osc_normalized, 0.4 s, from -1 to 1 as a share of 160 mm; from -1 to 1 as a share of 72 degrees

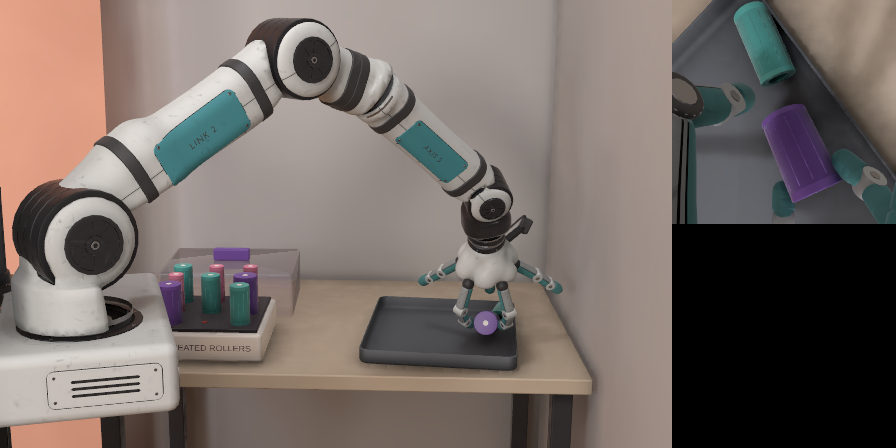R 724 337 60, 23 45 -86, -40 -77 -50, 71, tips 0 -44 147, 113 -36 129, 26 35 147, -26 35 147, -113 -37 129. Base. Camera 84 -1135 554, 24 95 -22, 97 -25 0

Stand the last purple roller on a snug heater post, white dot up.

[0.004, 0.011, 0.089, -0.064, 0.039, -0.005, 0.13, 0.000, 0.000, 0.000, 0.000, 0.000, 0.000, -0.008, 0.005, -0.008, 0.000, 0.000, 0.000, 0.000, 0.000, 0.000, 0.000, 0.000, 0.000]
